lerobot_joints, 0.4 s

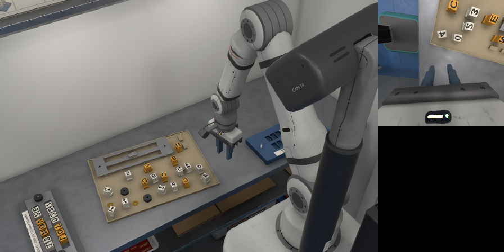R joints 2 33 128 -1 20 76, 467 -14 95, 0 0 -100, 98 21 0, 32. Torso joints 587. Base. Camera -361 558 1159, 64 -34 -68, -50 -86 -4
{"j1.pos": 1.9, "j2.pos": 32.5, "j3.pos": 127.7, "j4.pos": -0.6, "j5.pos": 19.8, "j6.pos": 76.4, "grip.pos": 29, "t1.pos": 586.5, "forward.pos": 0.0, "left.pos": 0.0, "turn_left.pos": 0.0}

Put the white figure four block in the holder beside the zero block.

{"j1.pos": -9.1, "j2.pos": 36.2, "j3.pos": 127.7, "j4.pos": 0.3, "j5.pos": 16.0, "j6.pos": 83.7, "grip.pos": 29, "t1.pos": 586.5, "forward.pos": -0.1, "left.pos": 0.0, "turn_left.pos": 0.0}
